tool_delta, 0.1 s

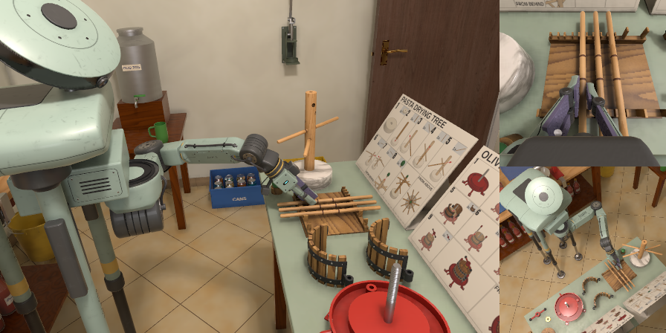R 154 613 975, 67 74 5, 7 0 -100, 11. Base. Camera 648, -2 45 89, 100 5 0

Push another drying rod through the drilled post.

R501500495500500500489 B500500500
